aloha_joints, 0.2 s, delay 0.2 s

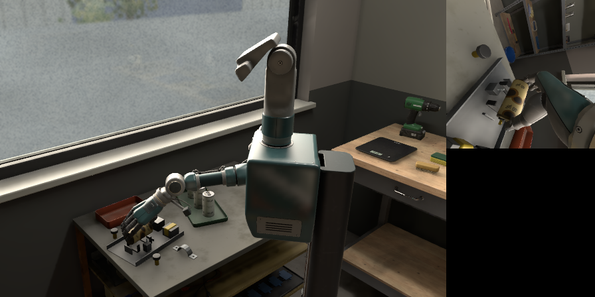R joints 5 51 -19 96 61 -38 -62, 536 -307 896, 46 -26 -85, 48 88 -1, 96, tips 16 -10 123, 22 104 125, 4 101 125, -12 97 121, -27 96 107. Torso joints 832. Base. Camera 31 973 1800, 14 -91 -39, -99 -16 1
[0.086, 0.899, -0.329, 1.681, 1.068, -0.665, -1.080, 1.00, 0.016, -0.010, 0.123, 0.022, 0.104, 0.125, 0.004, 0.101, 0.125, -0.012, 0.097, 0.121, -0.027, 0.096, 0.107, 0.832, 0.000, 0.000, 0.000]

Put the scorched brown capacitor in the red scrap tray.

[0.202, 0.933, -0.309, 1.592, 1.140, -0.734, -1.083, 0.86, 0.016, 0.028, 0.126, 0.020, 0.085, 0.128, 0.004, 0.086, 0.125, -0.012, 0.097, 0.121, -0.027, 0.098, 0.105, 0.832, 0.000, 0.000, 0.000]
